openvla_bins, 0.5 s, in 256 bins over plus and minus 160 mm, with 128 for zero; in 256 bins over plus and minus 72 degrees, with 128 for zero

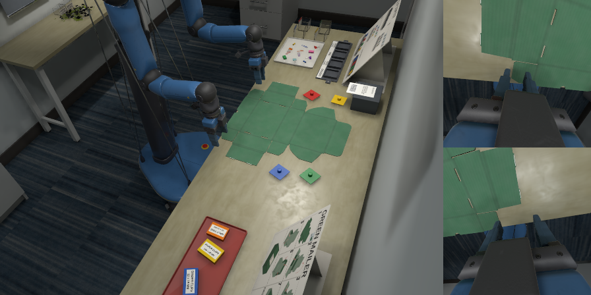R -8 -44 1416, 21 67 71, -44 72 -54, 67. L 183 -322 1693, 19 77 60, -45 62 -65, 30. Base. Camera 1923, -8 -68 -73

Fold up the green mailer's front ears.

152 101 179 128 132 125 81 128 128 129 128 128 128 82 128 128 128
